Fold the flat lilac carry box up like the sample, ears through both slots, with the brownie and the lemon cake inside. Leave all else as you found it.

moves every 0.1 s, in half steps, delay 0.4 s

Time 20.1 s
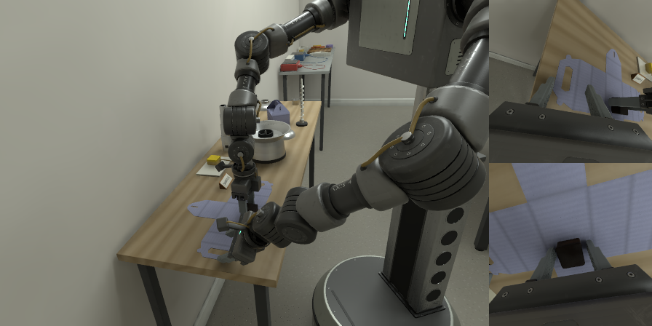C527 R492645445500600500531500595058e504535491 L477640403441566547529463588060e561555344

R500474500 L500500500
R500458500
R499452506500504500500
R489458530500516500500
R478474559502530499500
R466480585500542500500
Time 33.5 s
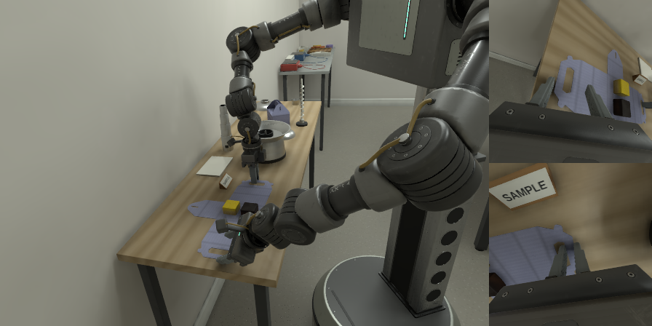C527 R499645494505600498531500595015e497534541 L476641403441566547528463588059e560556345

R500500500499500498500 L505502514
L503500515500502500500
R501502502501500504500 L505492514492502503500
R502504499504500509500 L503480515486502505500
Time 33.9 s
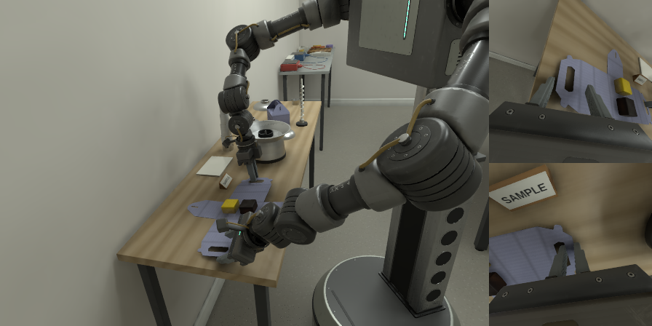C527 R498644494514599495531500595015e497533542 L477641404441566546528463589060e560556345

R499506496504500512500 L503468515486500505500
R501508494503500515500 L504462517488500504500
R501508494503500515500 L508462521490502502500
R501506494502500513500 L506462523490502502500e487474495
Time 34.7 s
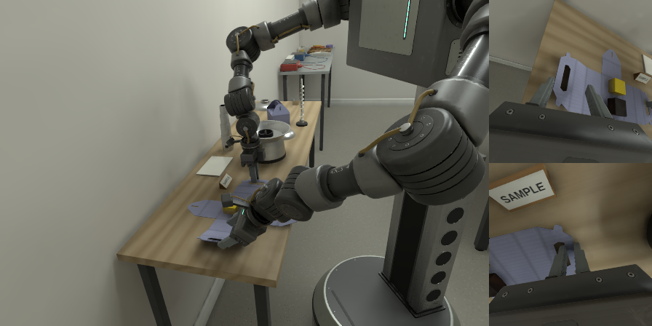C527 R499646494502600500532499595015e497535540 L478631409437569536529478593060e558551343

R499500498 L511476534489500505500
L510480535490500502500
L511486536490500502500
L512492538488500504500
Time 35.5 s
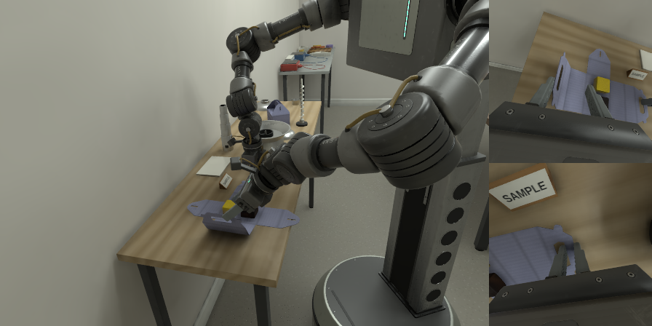C527 R499646494500600500532500595015e497535540 L482622421434571525531495595060e552548347

L496502491500500500500
L495506482500500500460
L494504477
R500500500500500500511 L494500477500500500469
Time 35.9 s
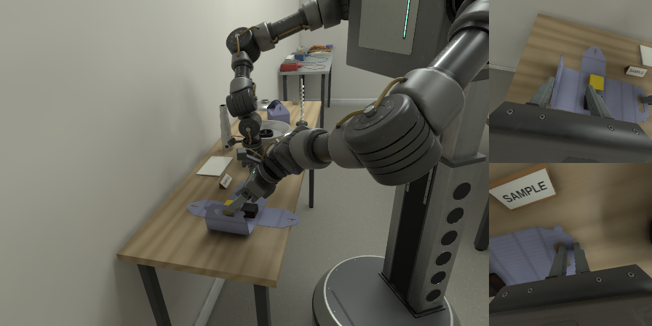C527 R499646494500600500531500595015e497535540 L484622427433571521531500595060e550549352

L494500477
L493500480
L495500486
hold
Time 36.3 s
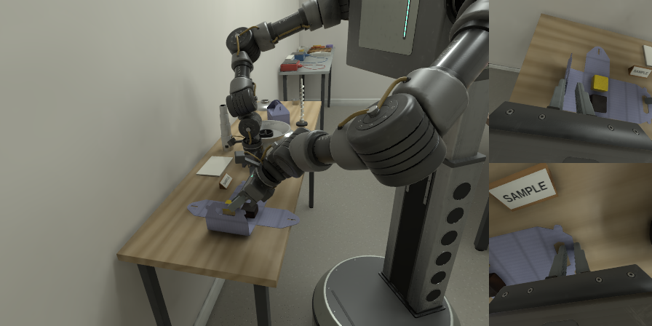C527 R499646494500600500531500595015e497535540 L482622422433571521531501595006e551548349

hold
hold
hold
hold
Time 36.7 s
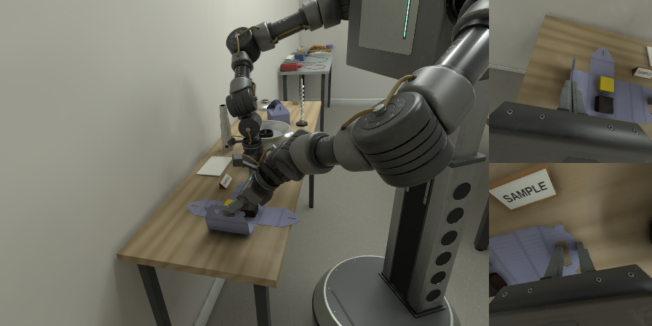C527 R499646494500600500531500595026e497535540 L481622420433571521531500595001e551548348

R500488500
R500476500498500501521
R489476495491500504500
R480484489482500505540
R473486490479500508527
R476490490479500508518
R481502491485500506500
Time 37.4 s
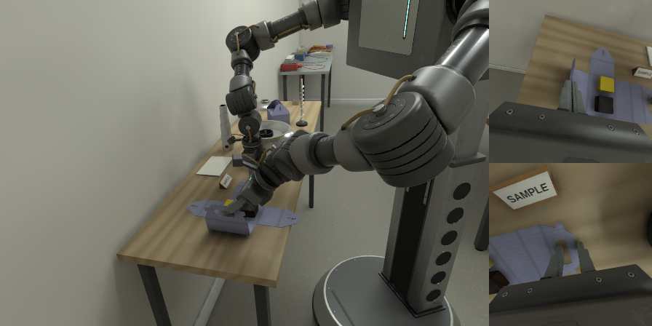C527 R498643494500600499531501595033e497533542 L481622420433571521531500595001e551548348

R488512494490500502500e505506514
R495512496
hold
hold
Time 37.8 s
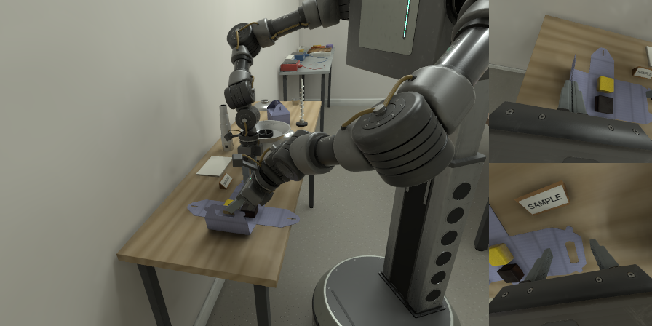C527 R493641492495599485531516594072e499533550 L481622420433571521531500595001e551548348

hold
hold
R500502503500498500500 L506498498503500508500
R498504501 L511496495505500514500
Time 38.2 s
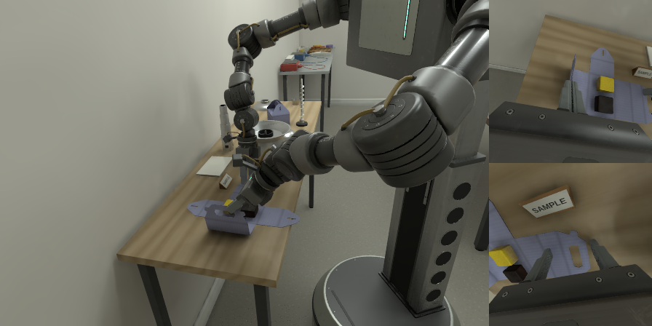C527 R492642491494598482531519593072e499533551 L481622420433571521531500595001e551548348

L514494492505500518500
R499500496 L514492492505500518500
R498500494 L511496495
R496500491 L504498499501500504500
R496500491
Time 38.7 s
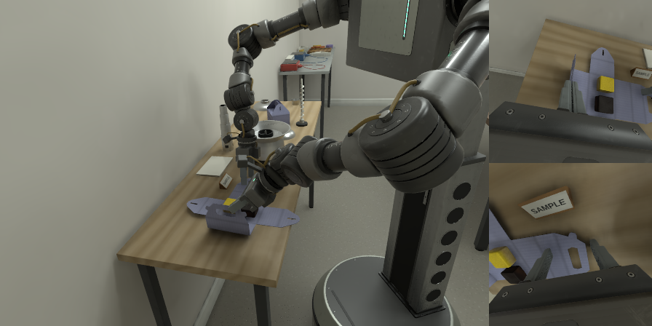C527 R492643491494598482530519593072e499534551 L483622419428565523531500595001e555550345

R497498492 L498502504500500500500
R498486494504500499500 L495502506497500492500
R498474494506500498500 L489504508495500486500
R497466492506500498500 L486504508496500483500e469478519
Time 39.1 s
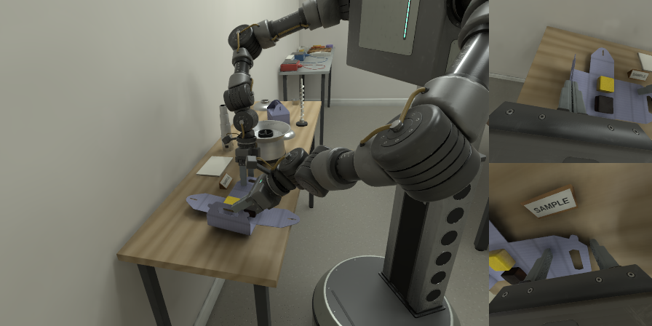C527 R491643489494598482530519593072e499534549 L485621418425561524531501595001e557551344

R496462491506500498500 L486506508496500483500
R497458485506500498500 L492502506
R496458481506500498500
R495460479506500498500
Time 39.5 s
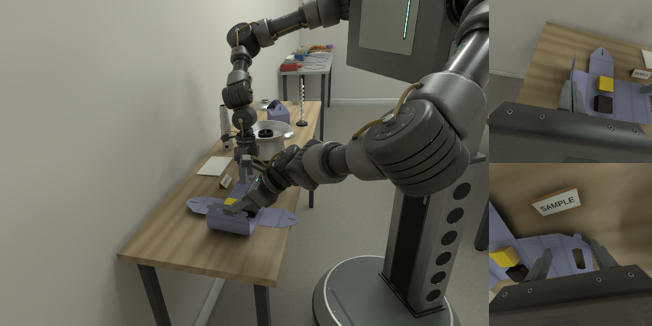C527 R491639488495599485530516594072e497531547 L483622420430568522531500595001e553549347

R494462477506500498500 L502500499
R492464474506500498500
R489468471506500498500
R489474466505500497500
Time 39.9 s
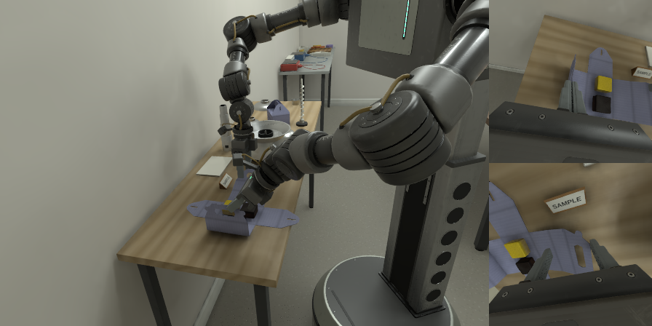C527 R490630485496599489530511595072e495525542 L482622420433571521531500595001e551547348

R489478464505500497500
R490484461506500498500
R487490458506500498500e498486441
R487494458506500498500
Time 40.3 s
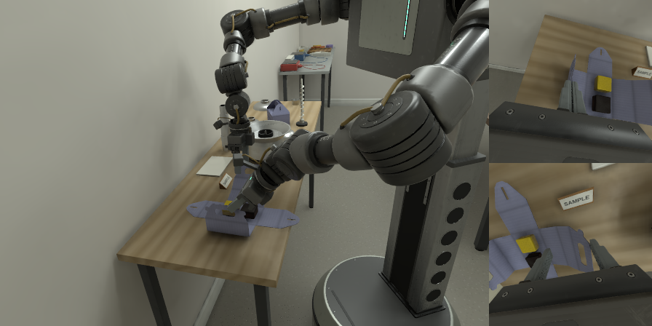C527 R488623479498600494530507595072e493520534 L482622420433571521531501595001e551547348

R487496460506500498500
R492502474
R497510492500500500482
R504512509
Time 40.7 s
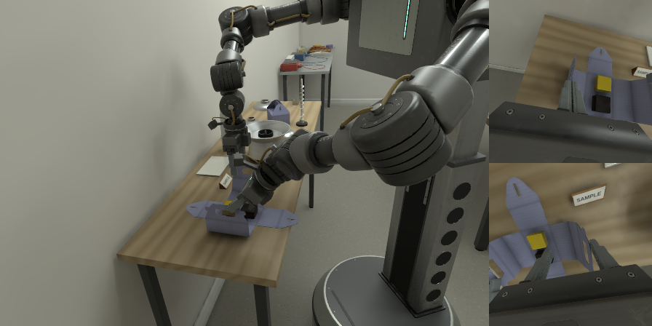C527 R486621471500600498530502595072e493518523 L482622420433571521531500595001e551548348

R505508518500500500466
R507504520
R507502520500500500477
R507500520
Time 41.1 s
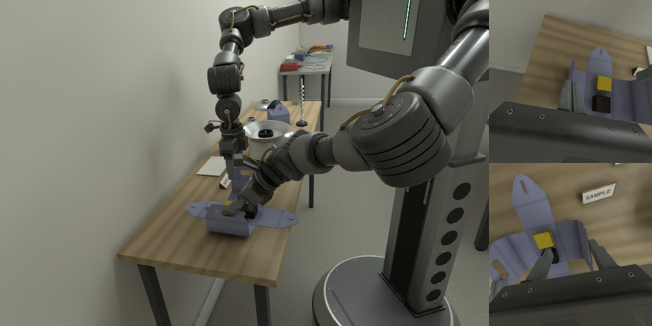C527 R485622468500600500531500595055e493519519 L482622420433571521531500595001e551547348

R507500520500500500478
R505500521
R507500520
R504500512
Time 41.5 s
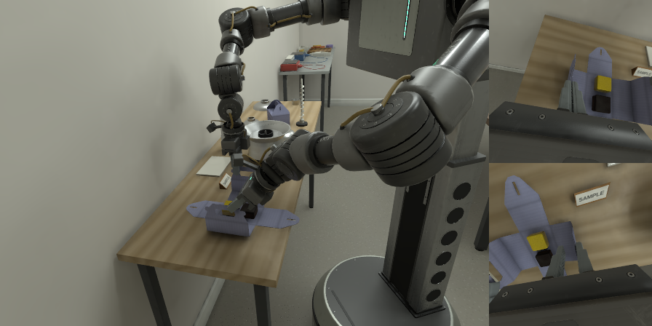C527 R486623472500600500530500595018e493519523 L482622420433571521531500595001e551547348

hold
hold
R496482483 L506482515
R490466468 L511468534
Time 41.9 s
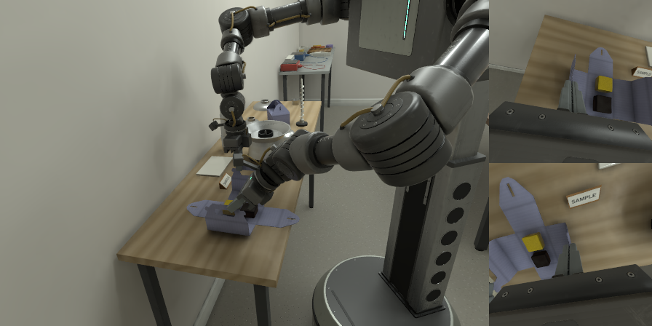C527 R487623476500600500531500595001e493519526 L482622420433571521531500595001e551548348

R487468458 L514468544
R487484458 L514484544500500500500
R486494456 L514492544
R486498456 L513500542
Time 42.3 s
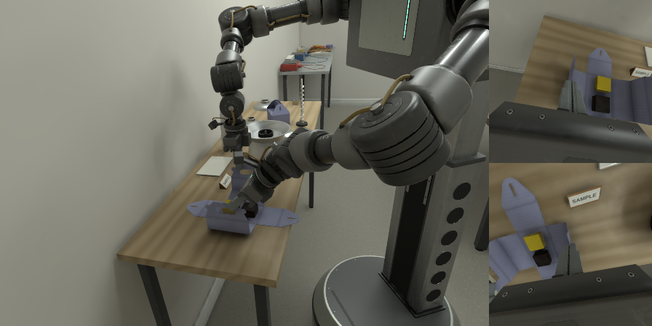C527 R486619473500600500530500595001e492517524 L483619423433571521530500595001e550547349

R487504458 L513506542
R488510462 L511510541
R488516465 L512514538
R489520466 L510518535
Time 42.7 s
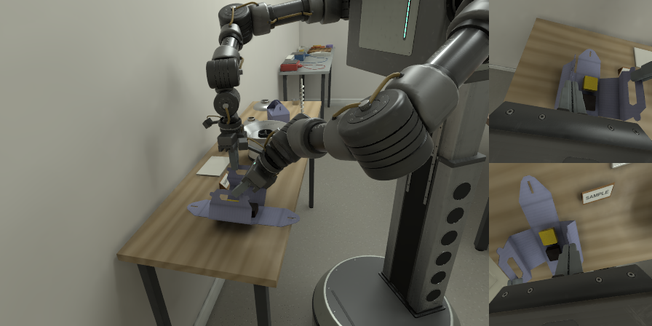C527 R483617464501600501530499595001e493516515 L486617432433571521530501595001e547548354

R491522470 L509524530
R493520476 L507524524
R495500486 L505516514
R499476498
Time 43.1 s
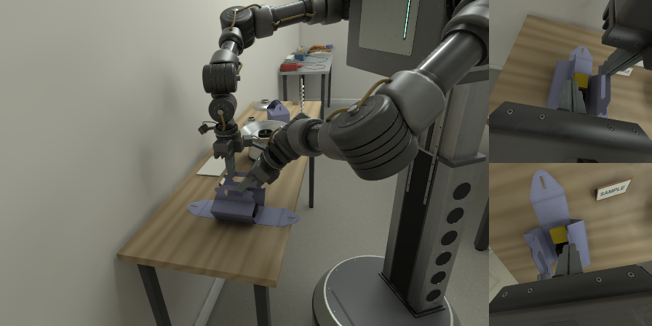C527 R481620457501600501530499595001e495519507 L488619440432571521530501595001e546552360

R501464502
R501466502498500501540
R501478502500500500540
R500492500500500500540
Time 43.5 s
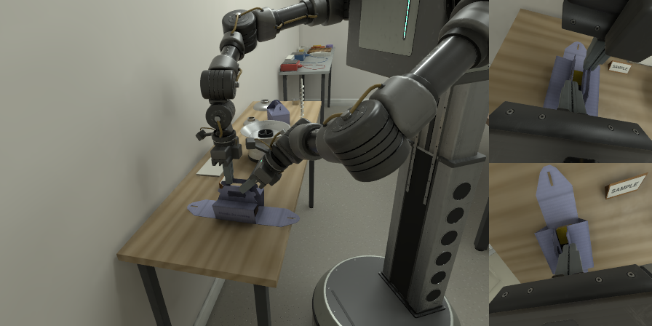C527 R480620454501600500530499595001e496519504 L489623443432570521530501595001e545554363

R500500500501500502540
R498500501501500502540
R498500501500500500540
R500500500500500500540
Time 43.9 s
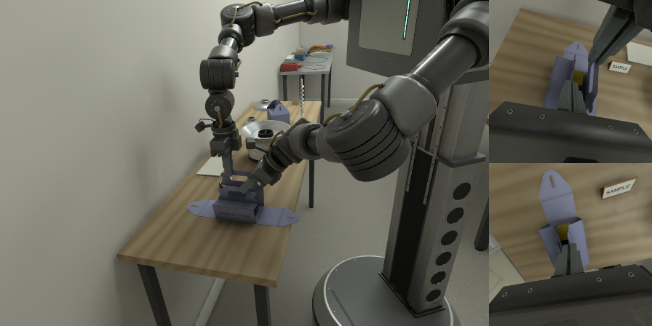C527 R480615454501600500530500595017e495516505 L489623443432570521530501595001e545554363

R500500500500500500540
R500500500500500500531
hold
hold
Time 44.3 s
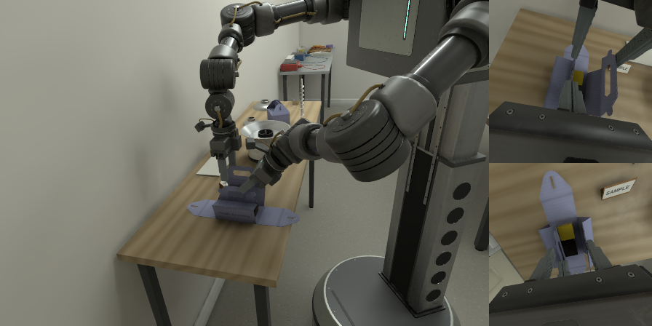C527 R480615454500600500530500595075e495516505 L489623443432571521530501595001e545554363

hold
L500500500
R497506492 L497488492
R496512483 L495474482
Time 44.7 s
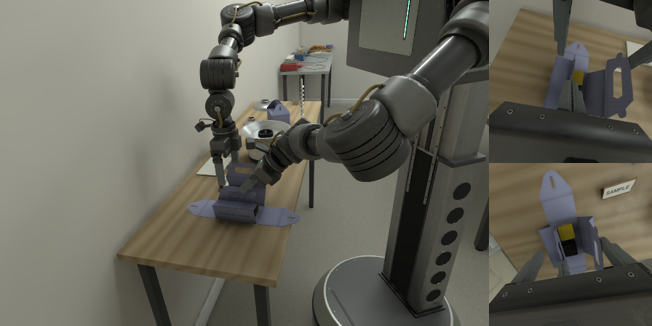C527 R480615454500600500530500595106e495516505 L489623443432571521530501595001e545554363

R495510479 L490468472
R495504482 L490472468
R496500491 L490478472
L493486476500500500515
L495492486
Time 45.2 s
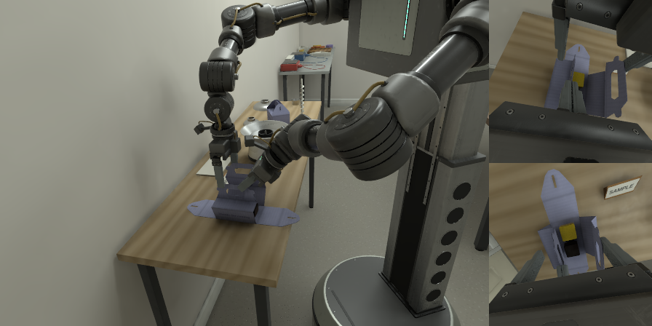C527 R479617451500600500531500595106e496517502 L488618440432571521530501595001e546551360

hold
hold
L503498498
L520478493
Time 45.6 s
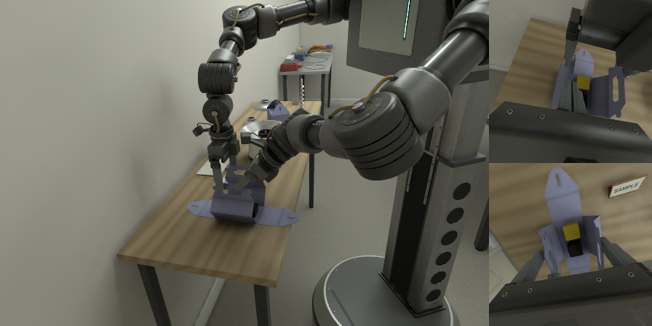C527 R479617450500600500530500595106e496518500 L486615435433571521530500595015e547549355

R500502500 L540464487
R502514499 L550482484506506508500
R503528500 L555512481509510516500e572538442
R502536499 L558532474512514521500e605572444
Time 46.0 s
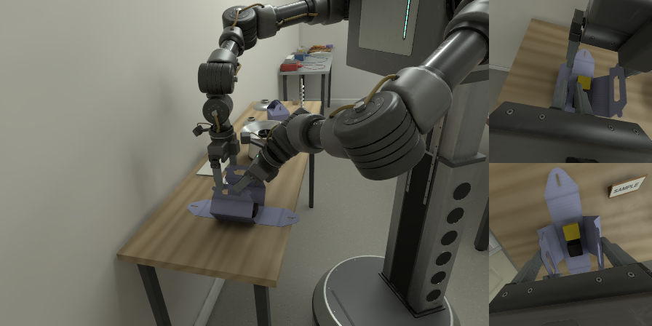C527 R479617450500600500530500595106e496518500 L488613434433571521531500595015e547548354

R499534498500500500490 L560536470513514525500e613576452
R500526500498500501478 L563536468512514528500e606562463
R501516502498500501490 L567536467513516530500
R500508503500500500490 L570538468515516531500
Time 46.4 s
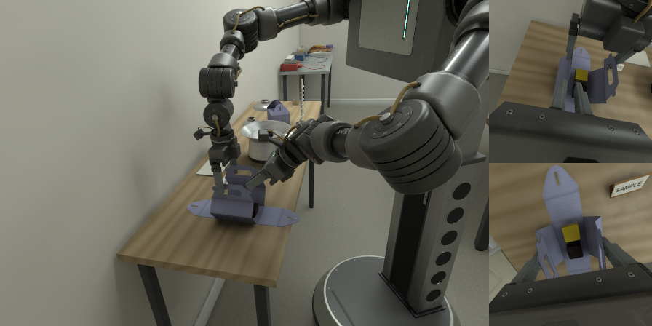C527 R479621450500600500530500595106e497521499 L499614431429564529537498593015e560554344

R500508500500500500490 L572540467515518531500
R500510500500500500490 L573540468515518531500
R502514499500500500490 L575542467516518530500
R500516500500500500460 L568550472514514527500
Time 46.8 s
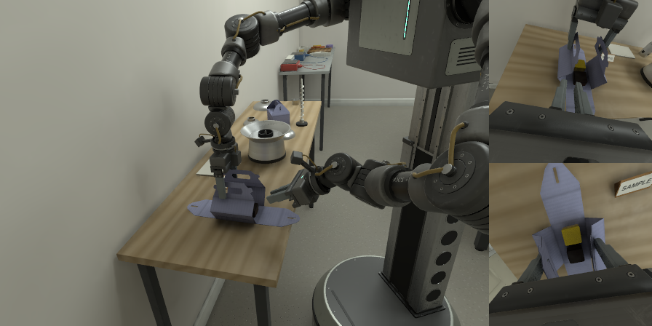C527 R479625450500600500530500595091e498524499 L513621424422546543547497588015e580565337

R500520500500500500460 L559564476510512522500
R500516500500500500460 L540578484506508513500
R498512501500500500460 L520590491503504505500e513552554
R498506501500500500460 L507586495
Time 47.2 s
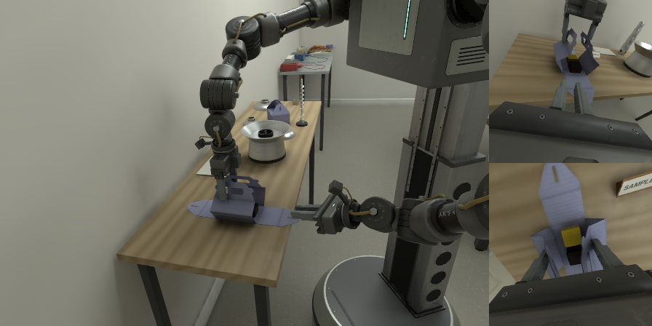C527 R479628450500600500530500595071e499526498 L528630418421524556558499582015e595571336

R500504503500500500490 L503570498
R500502503500500500493 L503544498
R500502503500500500495 L502518499
hold
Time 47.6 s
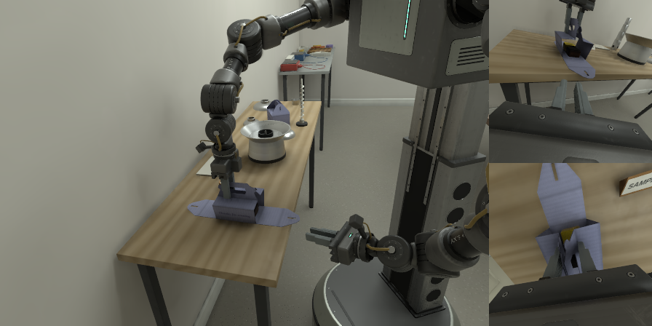C527 R479630450500600500530500595014e499527497 L533647415422517560561500579015e599581346

hold
hold
hold
R500484500
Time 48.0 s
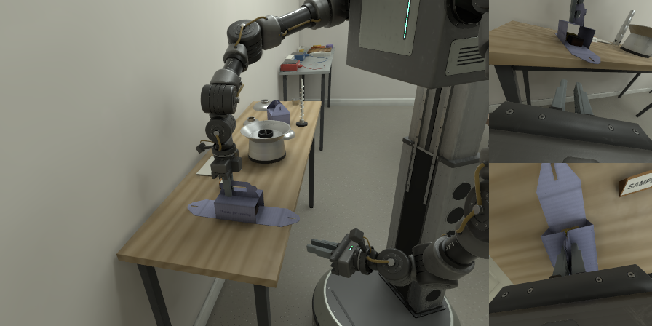C527 R479630450500600500530500595003e499527497 L534653415422517560561500579015e601584350

R503470500500504500500e492472506
R520470498500522500500
R541480496500540500500
R551492493500546500500 L500500500
R548504496500542500500
